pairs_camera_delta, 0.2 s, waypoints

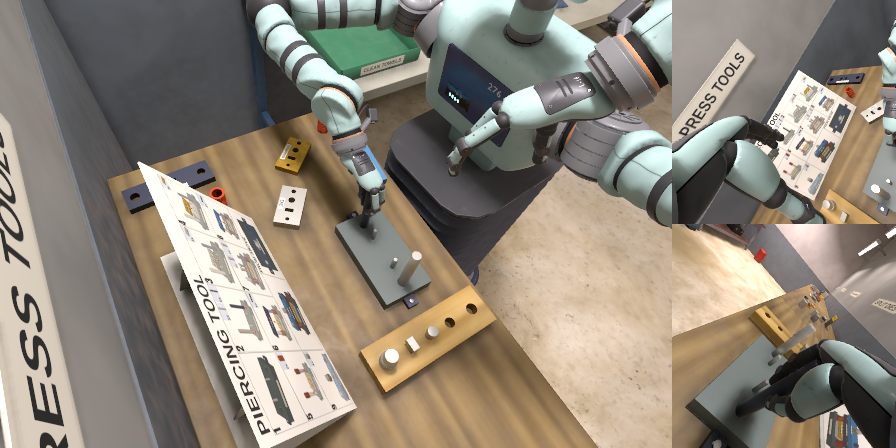R 61 -37 791, 0 65 76, 50 66 -56, 9, tips 12 29 104, 21 50 105, 5 51 105. L 174 -70 440, -9 52 85, 99 -7 14, 81, tips 13 10 103, 18 -89 104, 3 -90 105. Base. Camera 741, 9 -53 -85

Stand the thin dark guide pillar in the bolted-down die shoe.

R: position x=+0 y=+4 z=+5 rotation rx=-0.4 ry=+0.3 rz=-0.2 grip=-9 thumb thumb_x=+2 thumb_y=+17 thumb_z=-6 index index_x=-2 index_y=-9 index_z=-4 middle middle_x=-1 middle_y=-8 middle_z=-4 | L: position x=+0 y=+1 z=+0
